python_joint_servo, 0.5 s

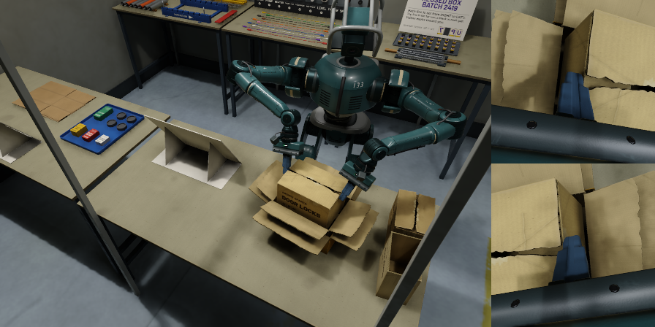R joints 119 37 -117 112 -99 61 90, 511 -129 224, 47 8 -88, -18 -97 -18, 0. L joints 102 36 -100 91 -87 59 37, 573 101 222, 36 -32 -88, -35 -92 19, 0. Torso joints 333. Base. Camera 1436 93 1170, -67 -28 -69, -35 93 -4
right.servo_j([2.071, 0.653, -2.046, 1.950, -1.725, 1.057, 1.565])
right.gripper.move(0.000)
left.servo_j([1.780, 0.636, -1.749, 1.594, -1.519, 1.030, 0.650])
left.gripper.move(0.000)
torso.move(0.333)
base.move(0.000, 0.000, 0.000)

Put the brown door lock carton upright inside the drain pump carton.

right.servo_j([1.922, 0.625, -2.116, 1.957, -1.947, 0.948, 1.701])
left.servo_j([1.655, 0.622, -1.812, 1.605, -1.630, 0.882, 0.689])
